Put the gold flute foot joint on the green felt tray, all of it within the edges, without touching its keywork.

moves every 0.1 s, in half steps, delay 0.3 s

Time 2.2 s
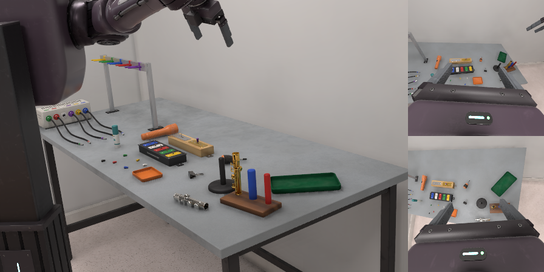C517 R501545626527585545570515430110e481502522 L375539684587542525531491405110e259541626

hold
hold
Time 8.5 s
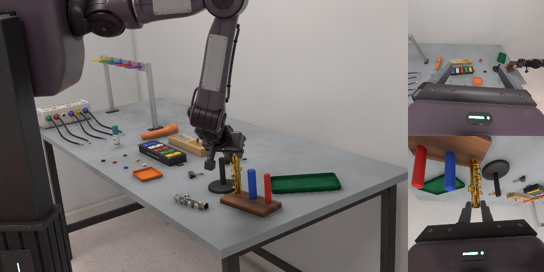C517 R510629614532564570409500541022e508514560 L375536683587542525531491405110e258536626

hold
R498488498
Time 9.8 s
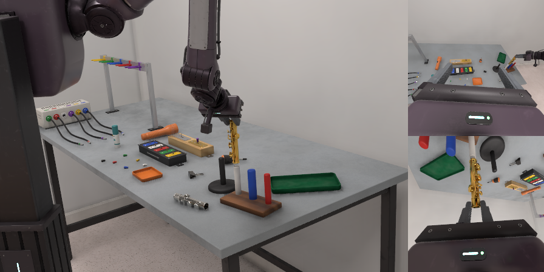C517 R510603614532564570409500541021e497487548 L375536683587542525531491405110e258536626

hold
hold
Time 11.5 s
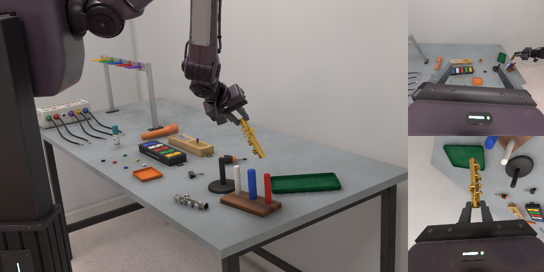C517 R517604617548568556414550513021e498486550 L375536684587542525531491405110e258536626

R544532515447472467500
R544536515445472471500
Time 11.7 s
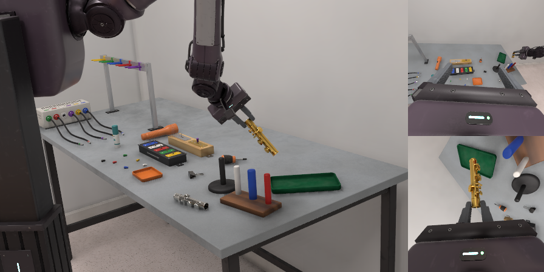C517 R522607618553569549423563494021e500488552 L375536684587542525531491405110e258536626

R546540515445472475500
R546546515442470479500
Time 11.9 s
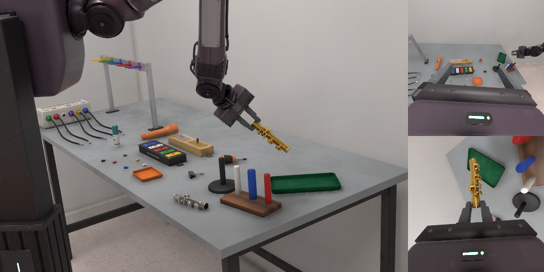C517 R527610620558571541434570473021e502491555 L375536684587542525531491405110e258536626

R544552515440468483500
R542558515440468487500
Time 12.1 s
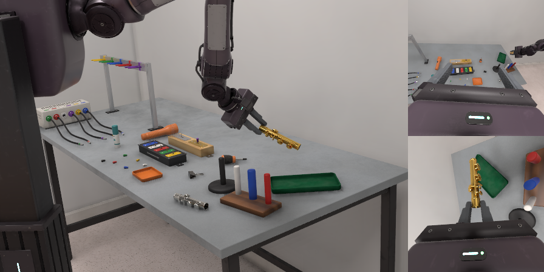C517 R532614622562572532446568451021e504496557 L375536684587542525531491405110e258536626

R540566513440468491500
R536570511440468493500
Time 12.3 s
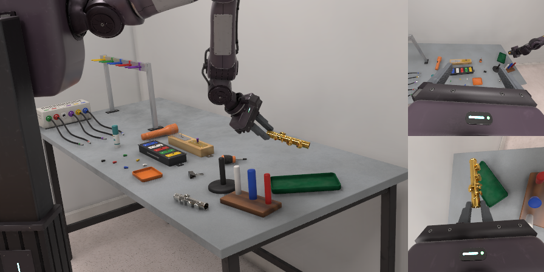C517 R538620624564573523458559431021e507503561 L375536684587542525531491405110e258536626

R528570511446470497500
R522570508452472501500
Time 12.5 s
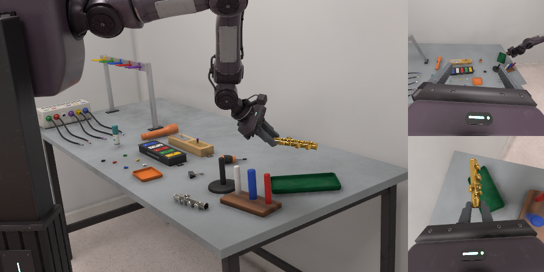C517 R543627626565575514470543415021e509511565 L375536684587542525531491405110e258536626

R516564504466480501500
R508558502480488502500
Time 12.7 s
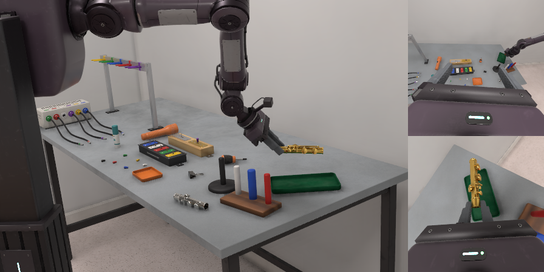C517 R546633627565576507479527406021e510521571 L375536684587542525531491405110e258536626

R502544500492494500500e491532528
R500530498
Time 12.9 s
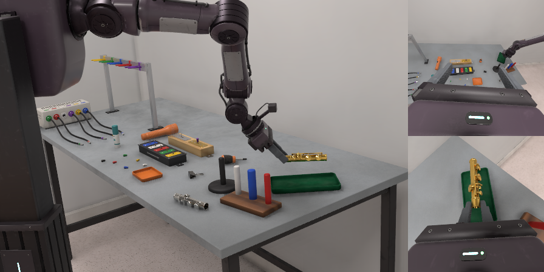C517 R549643629564577499491506401021e509529576 L375536684587542525531491405110e258536625

R500512498
R496502496
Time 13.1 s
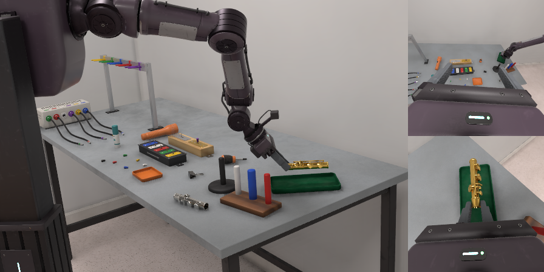C517 R550650629563577496494500400021e508535580 L375536684587542525531491405110e258535625

hold
hold
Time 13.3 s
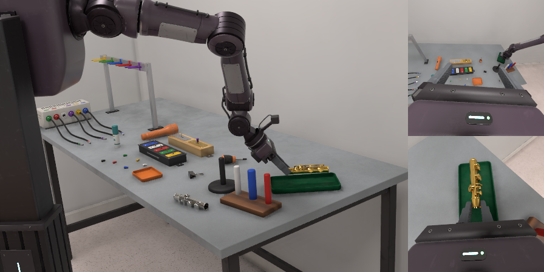C517 R550653629564577497495500400021e507537582 L375536684587542525531491405110e258535625

hold
hold
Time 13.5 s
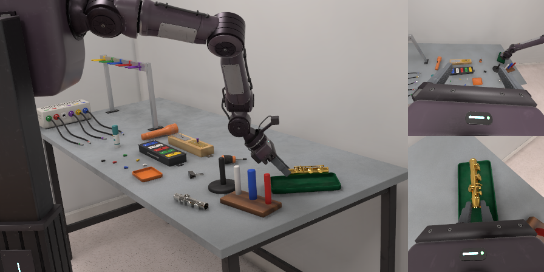C517 R550653629564577497495500400021e507538582 L375536683587542525531491405110e258535625

R500496500
hold
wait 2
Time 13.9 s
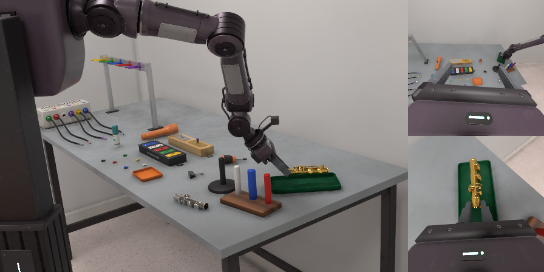C517 R550653629564577497495500400021e507538582 L375536684587542525531491405110e258535625

R498514500
R498528498
R498530498
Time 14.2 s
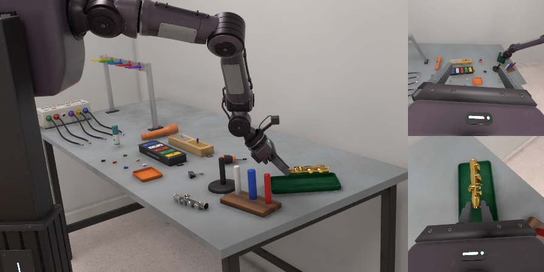C517 R550653629564577497495500400021e507538582 L375536684587542525531491405110e258535625

R498524498
R498516498
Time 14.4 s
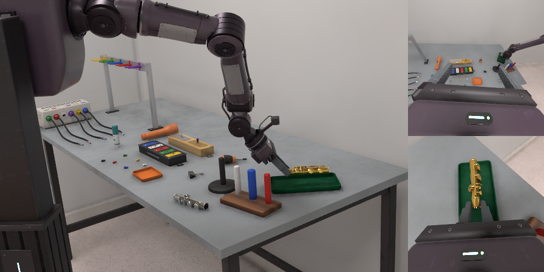C517 R551654629564577497495500400021e507539582 L375536683587542525531491405110e258535625

R498508498
R498502498
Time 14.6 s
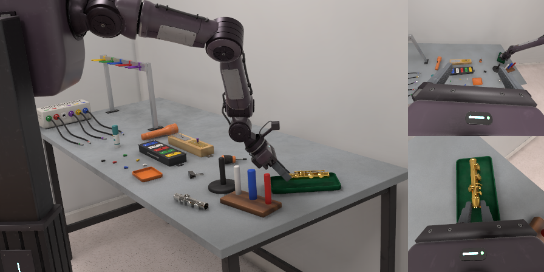C517 R551658629564577497495500400021e506541584 L375536684587542525531491405110e258535625

hold
hold
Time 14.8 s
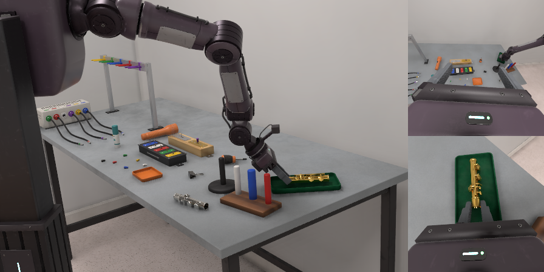C517 R551660629564577497495500400021e505543585 L375536684587542525531491405110e258535625

R498498498500500500510
hold
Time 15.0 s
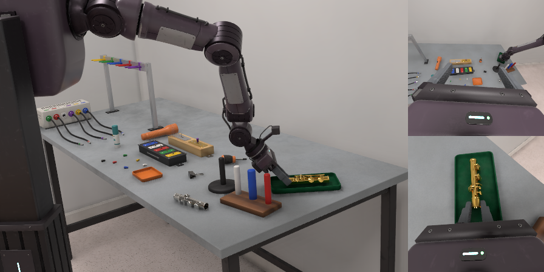C517 R550661629564577497495500400021e505543585 L375536684587542525531491405110e258535625

hold
hold
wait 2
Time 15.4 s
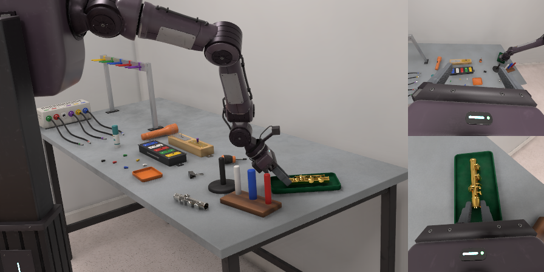C517 R551661629564577497495500400021e505543585 L375536684587542525531491405110e258535625

R498494500
R494482500
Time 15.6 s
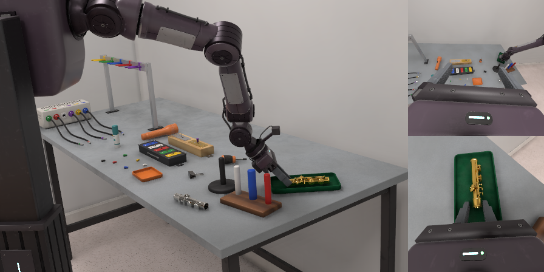C517 R550661629564577497495500400031e505543585 L375536684587542525531491405110e258535625

R488466500
R482448498
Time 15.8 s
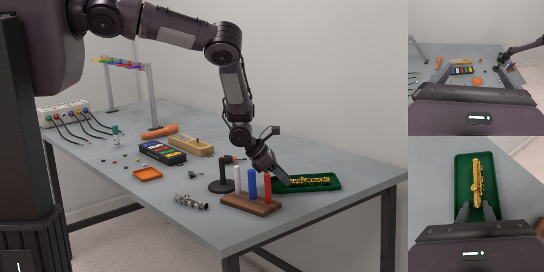C517 R550661629564577497495500400031e505543585 L375536684587542525531491405110e258535625

R478430500500500498540
R474420501500500500540
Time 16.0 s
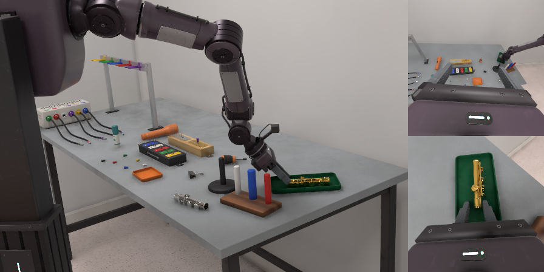C517 R550658629564577497495500400031e506542584 L375536684587542525531491405110e258535625

R472416501500500500540
R474420499500500500540
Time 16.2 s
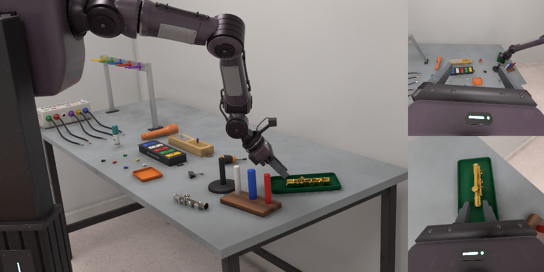C517 R548652629564577497495500400031e507539582 L375536684587542525531491405110e258535625

R478432500498500500540
R484452500498502500540
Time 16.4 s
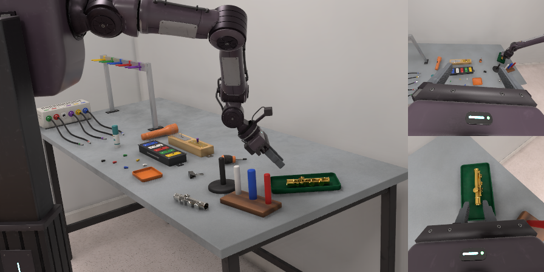C517 R545643629564577497495500400031e508533579 L375536683587542525531491405110e258535625

R490472500500502500540
R496486500500500500540
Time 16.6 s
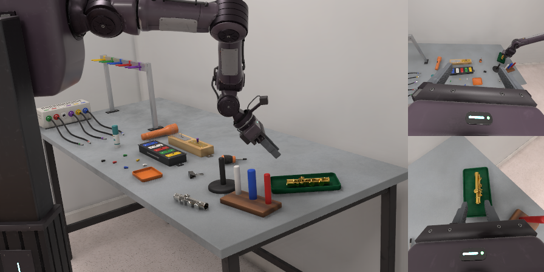C517 R542635629564577497495500400047e509528577 L375536683587542525531491405110e258535625

R498494498500500498539
hold
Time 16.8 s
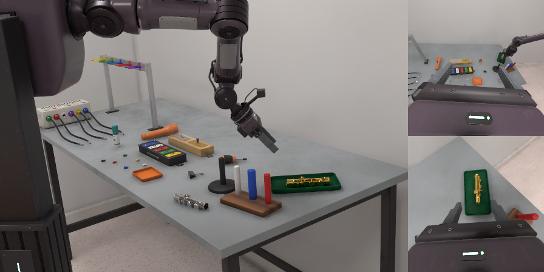C517 R541630630564577496495500400071e510526575 L375536683587542525531491405110e258535625

R498500498500500500500
hold
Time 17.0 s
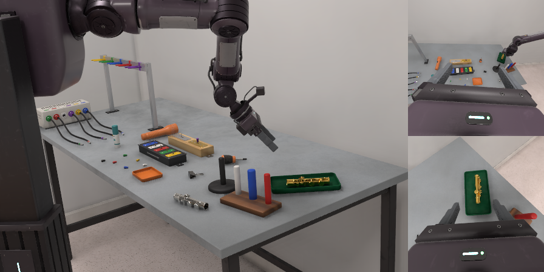C517 R541630630564577497495500400080e510525575 L375536684587542525531491405110e258535625

R498498498
hold
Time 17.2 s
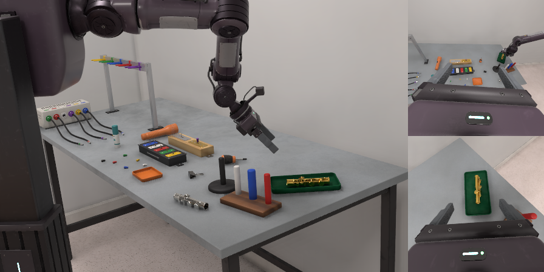C517 R541629630564577496495500400110e510525575 L375536684587542525531491405110e258535625

hold
hold
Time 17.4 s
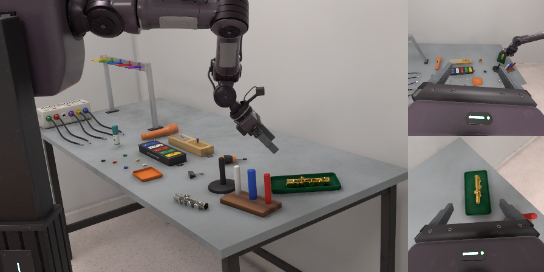C517 R541630630564577496495500400110e510525575 L375536684587542525531491405110e258535625

hold
hold
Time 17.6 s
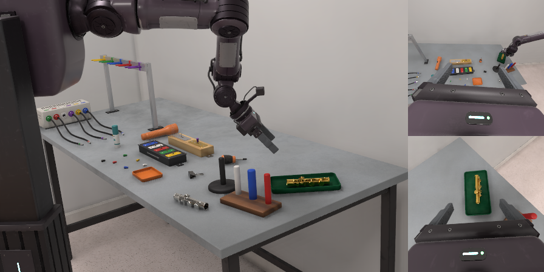C517 R541630630564577496495500400110e510525575 L375536684587542525531491405110e258535625

hold
hold
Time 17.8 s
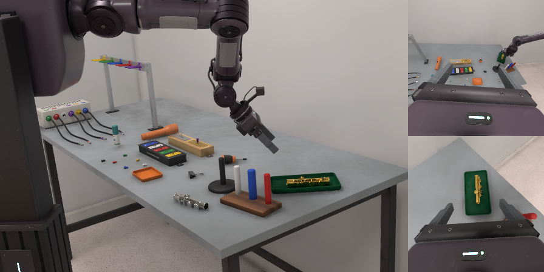C517 R541630630564577496495500400110e510525575 L375536684587542525531491405110e258535625

hold
hold
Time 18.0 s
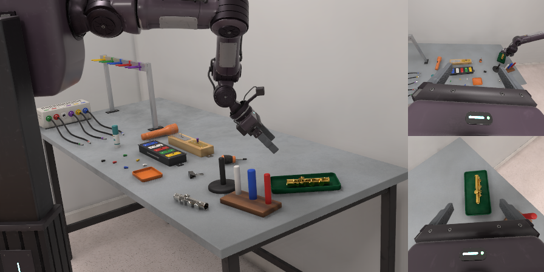C517 R541630630564577496495500400110e510525575 L375536684587542525531491405110e258535625

done
